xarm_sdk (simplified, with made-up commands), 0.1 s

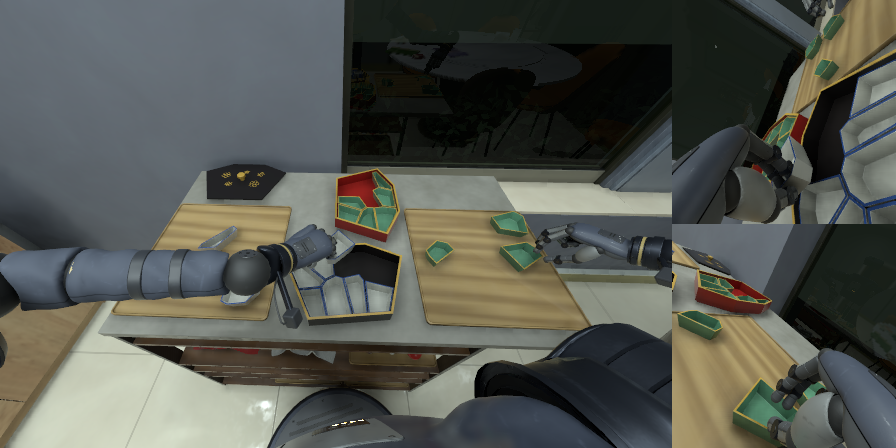R 313 -612 871, 26 27 -93, 92 23 33, 14, tips 15 32 124, 24 61 126, 6 61 125, -10 40 66, -22 39 60. L 449 -79 883, 44 -22 -87, -21 92 -34, 0, tips 15 -40 124, 24 -53 125, 6 -54 126, -10 -43 56, -22 -42 51. Base. Head -16 49. Camera 125 -21 1371, 63 -18 -75, -27 -96 0
right.set_servo_cartesian([312.9, -611.6, 871.0, 160.6, -11.0, 108.1])
right.set_gripper_position(121)
right.move_thumb(15.0, 32.4, 124.1)
right.move_index(23.5, 60.9, 125.7)
right.move_middle(6.2, 61.4, 125.4)
right.move_ring(-9.8, 39.9, 66.2)
right.move_little(-21.5, 39.0, 59.5)
left.set_servo_cartesian([448.7, -79.5, 883.2, -159.0, 20.9, -159.6])
left.set_gripper_position(0)
left.move_thumb(14.9, -40.4, 124.1)
left.move_index(23.8, -53.0, 125.2)
left.move_middle(6.1, -54.1, 125.6)
left.move_ring(-9.7, -42.7, 55.9)
left.move_little(-22.0, -41.5, 51.4)
base.move(0.0, 0.0, 0.0)
head.move(-15.5, 48.9)

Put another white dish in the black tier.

right.set_servo_cartesian([312.9, -611.9, 870.8, 160.6, -11.0, 108.1])
right.set_gripper_position(117)
right.move_thumb(15.0, 33.1, 124.0)
right.move_index(23.5, 60.8, 125.7)
right.move_middle(6.2, 61.5, 125.4)
right.move_ring(-9.9, 39.8, 66.1)
right.move_little(-21.1, 39.5, 59.2)
left.set_servo_cartesian([440.5, -93.2, 882.8, -158.7, 20.1, -169.4])
left.move_thumb(16.7, -53.9, 119.2)
left.move_index(22.2, -46.2, 122.5)
left.move_middle(5.5, -47.0, 121.5)
left.move_ring(-9.9, -42.2, 56.4)
left.move_little(-21.3, -40.6, 52.1)
base.move(0.0, -0.1, 0.0)
